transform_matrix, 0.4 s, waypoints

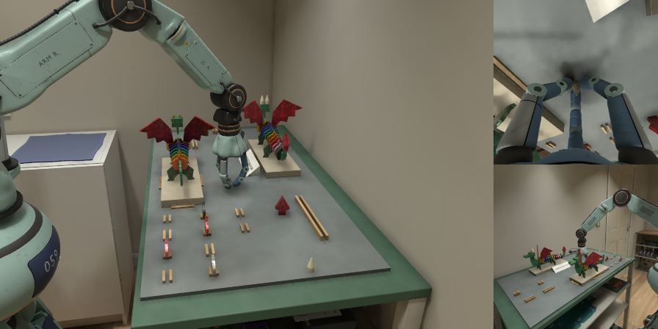R 497 282 26, 1 0 -100, 56 -83 1, 13, tips 0 -14 147, 14 8 146, -12 7 147. Base. Camera 425 -735 514, 11 91 -39, 99 -11 1
matrix: 0.826 0.564 0.009 0.497 0.564 -0.826 -0.003 0.282 0.006 0.008 -1.000 0.026; gripper: 0.013; thumb: 0.000 -0.014 0.147; index: 0.014 0.008 0.146; middle: -0.012 0.007 0.147
base: 0.000 0.000 0.000

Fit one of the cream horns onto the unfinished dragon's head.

gripper: 0.000; thumb: 0.000 -0.008 0.143; index: 0.006 0.003 0.143; middle: -0.003 0.001 0.142
